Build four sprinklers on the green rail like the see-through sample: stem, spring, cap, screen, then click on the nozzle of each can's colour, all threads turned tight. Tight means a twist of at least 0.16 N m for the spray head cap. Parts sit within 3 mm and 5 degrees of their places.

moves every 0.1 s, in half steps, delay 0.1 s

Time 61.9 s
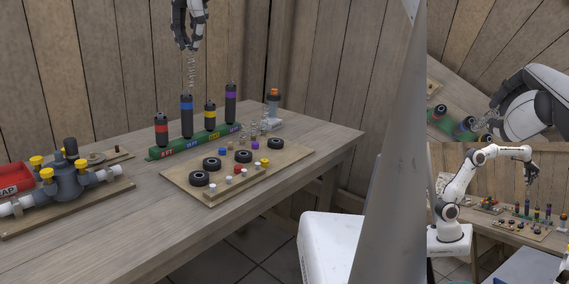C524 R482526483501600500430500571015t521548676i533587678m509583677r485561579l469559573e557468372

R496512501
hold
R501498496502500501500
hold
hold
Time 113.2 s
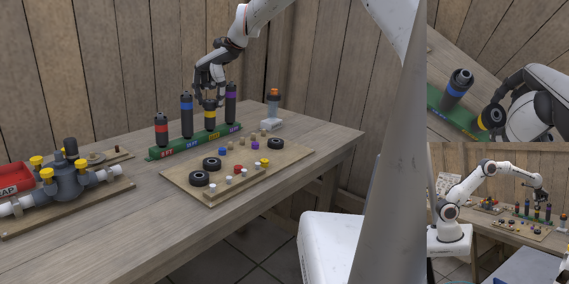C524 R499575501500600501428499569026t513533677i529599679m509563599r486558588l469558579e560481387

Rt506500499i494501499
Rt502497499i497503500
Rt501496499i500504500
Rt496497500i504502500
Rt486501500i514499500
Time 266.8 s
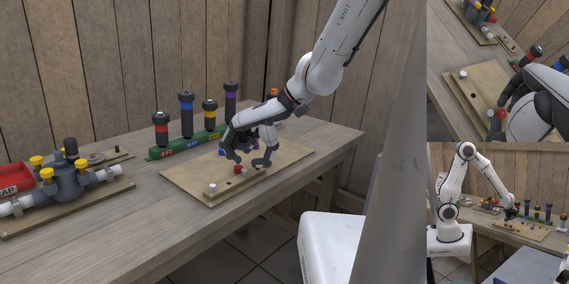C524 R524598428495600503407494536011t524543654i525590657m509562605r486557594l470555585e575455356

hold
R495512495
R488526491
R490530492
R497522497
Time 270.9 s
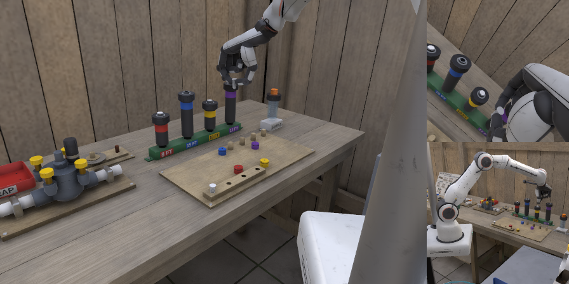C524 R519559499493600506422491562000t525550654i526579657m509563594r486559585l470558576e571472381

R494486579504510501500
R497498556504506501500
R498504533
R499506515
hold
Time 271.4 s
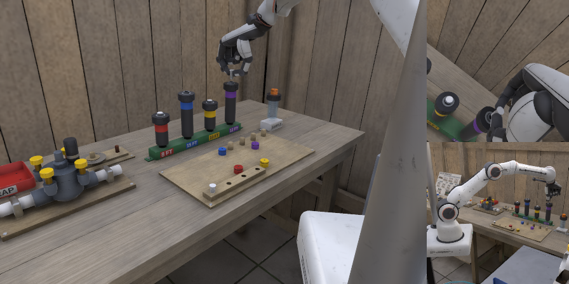C524 R518557518493599507427490567000t525550654i526579657m509563594r486559585l470558576e569486393

R501498498
R501496498
hold
R502500500500500502500
R502506500
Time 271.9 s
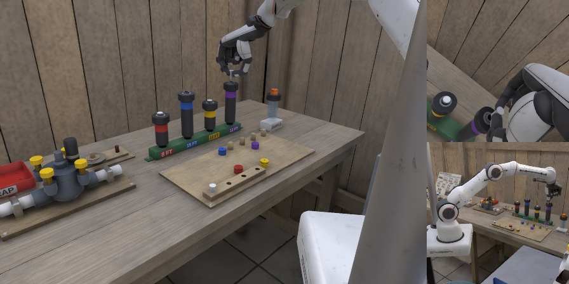C524 R518558519493599509427489567000t525550654i526579657m509563594r486559585l470558576e569486393

R502508500500500502500
R501508498
R501506498
R501508498
R501508498
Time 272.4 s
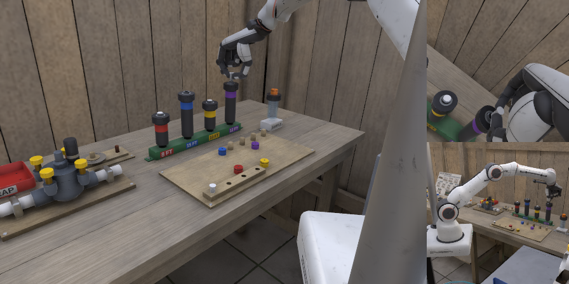C524 R518560519492599509427488567000t525550654i526579657m509563594r486559585l470558576e570487394

R501508498
R501506498
R501506498
R501504498
hold
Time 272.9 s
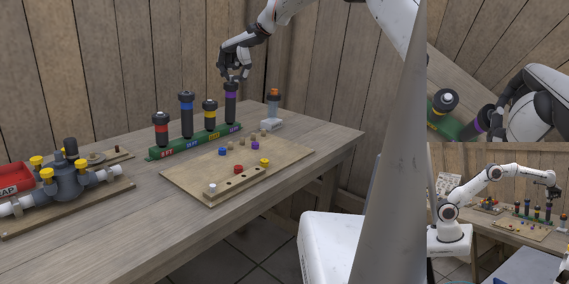C524 R518563519492599509427488567000t525550654i526579657m509563594r486559585l470558576e569487394

Rt500502499i501496498r499501499
hold
Ri501497498
Rt500501500i500499500r501500500
R501500498t501500500i499501500
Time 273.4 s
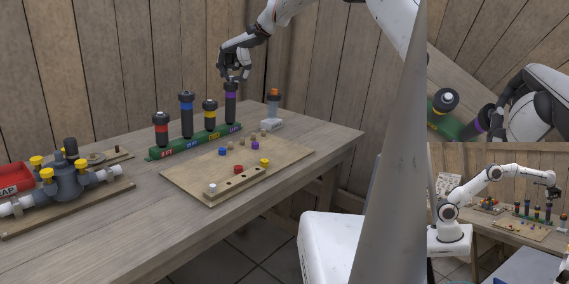C524 R518563519492599509427488567000t525550654i526579657m509563594r486559584l469558576e569487394

Rt500499500i499502500
Rt500498500i500502500
Rt500497500i500502500
Rt500493501i499507500m500500502r499499502l500499501
Rt500490501i499508499m500500503r499499503l500499502
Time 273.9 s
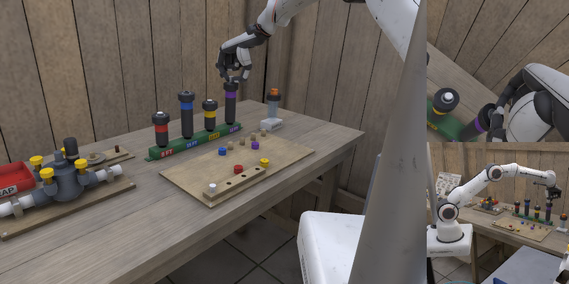C524 R517563519492599509427488567003t525548653i526582657m509563594r487559584l470558576e569487394

Rt499490501m500502505l500499502
Rt500497501m500502505r500500503l500500502
R503494495t500503500m500498506r500500503l500500502
R500486482m500498505r500500503l500500502
R498482466t500503500m499499504r500500503l501500502
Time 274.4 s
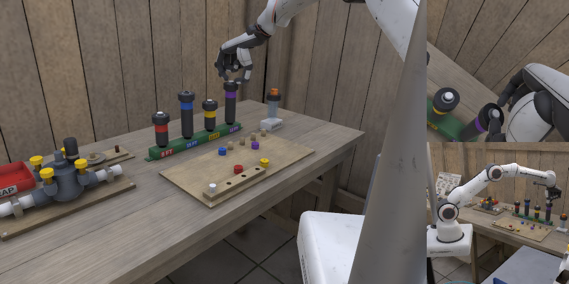C524 R518563518492599509427488567013t524541655i525590656m509562603r486558589l469557580e570486393

R493488436500494500500r500500503l501500502
R491502412500490498500m500500501l501500502
R489512400498488499500r500499502l500500502
R488520396498486499500l500499502
R488524398498486499500
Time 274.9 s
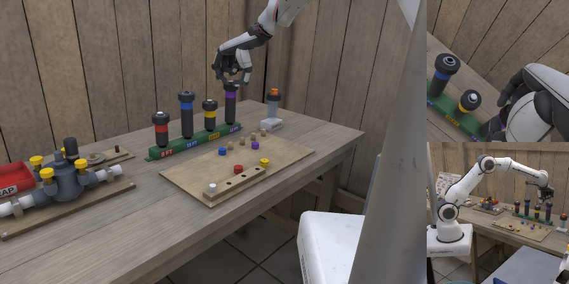C524 R515563501492599509423488563011t524543655i525590657m509562605r486558593l470556583e570473382

R488528396497486497500
R489528400495488497500
R490530396496486499500
R489530400496486499500
R489532400496486499500
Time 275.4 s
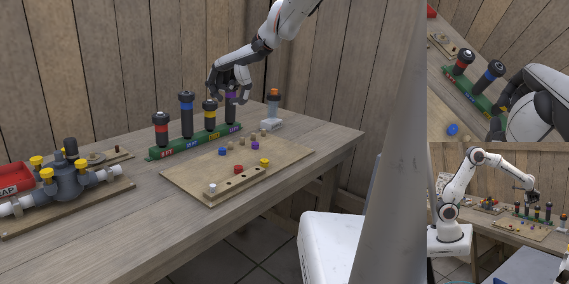C524 R511572471493599507415490552011t524544655i525590657m509562605r486557594l469555584e571460365

R487532402496488499500
R488534398498488499500
R489534402498486499500
R489536400498486499500
R489536402498488499500
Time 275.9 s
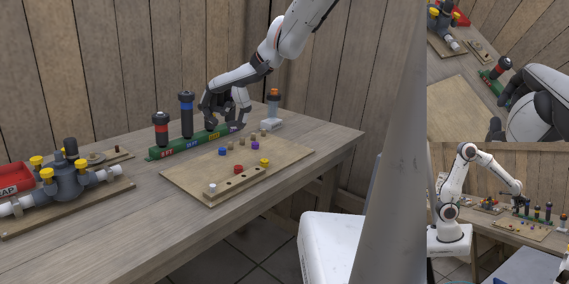C524 R508580447494600505410492543011t524544655i525590657m509562605r486557594l469555584e571456357

R489538400496486499500
R489538402496486499500
R490538406498488499500
R490536414498490499500
R493534426498492499500
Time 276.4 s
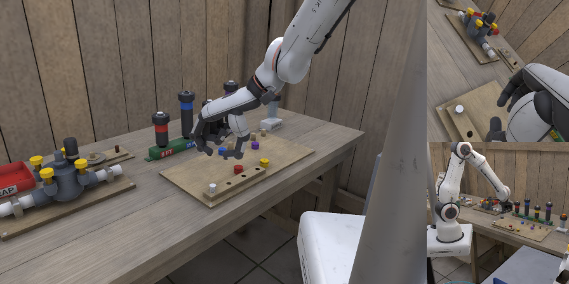C524 R505592419495600503405494531011t524544655i525590657m509562605r486557594l469555584e570453348

R496526448
R498518466
R501508485
R501502496
hold
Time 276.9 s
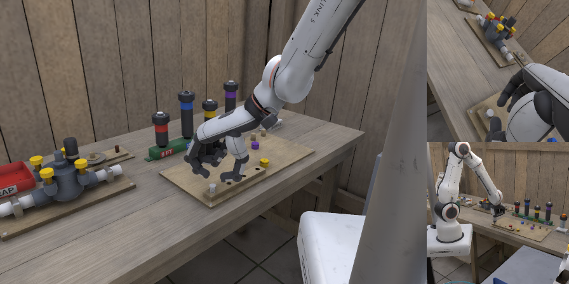C524 R503597409496600503404495529011t524544655i525590657m509562605r486557594l469555584e569453347

hold
R497514495500498502500
R490526492
R492530492
R499524496
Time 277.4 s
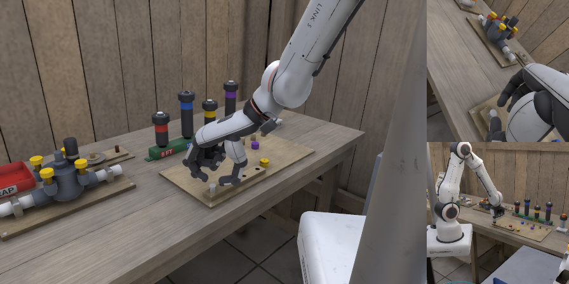C524 R502601408495600502404495528011t524544655i525590657m509562605r486557594l469555584e567455351

R504518499
R502512500
hold
hold
R502498500
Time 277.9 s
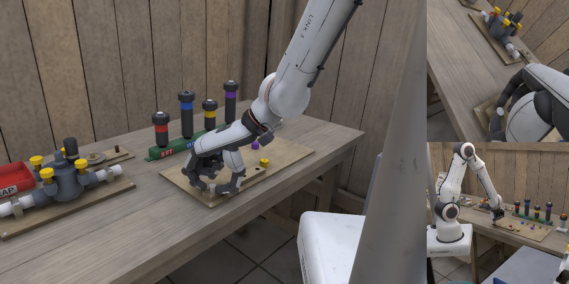C524 R502605408495600502404494528011t524544655i525590657m509562605r486557594l469555584e565456354

hold
Rt500502500i500497500
Rt500505500i500495500
hold
Ri501495500
Rt500502500i501495500
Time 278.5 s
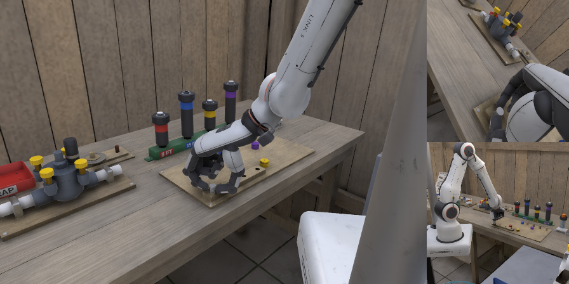C524 R502605408495600502404494528004t524548655i525585657m509562605r486557594l469555584e565456354

Rt500502500i501495500
Rt500503500i500495500
Rt500504500i500495500
Rt500500499i500499499l501500500
Rt500502498i500498498m500500497r500501497l501501497
